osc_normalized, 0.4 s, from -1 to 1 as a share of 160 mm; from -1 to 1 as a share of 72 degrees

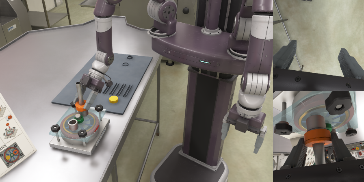R 482 -320 942, 71 -4 -70, 5 100 -1, 55. L 378 311 993, 0 0 -100, 0 100 0, 94. Base. Camera 1070 435 1630, -65 -51 -56, -60 80 -3

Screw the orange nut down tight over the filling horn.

[-0.002, 0.000, 0.000, -0.003, 0.003, -0.398, 0.05, 0.000, 0.003, -0.001, 0.000, 0.000, 0.000, -1.00, 0.000, 0.000, 0.000]
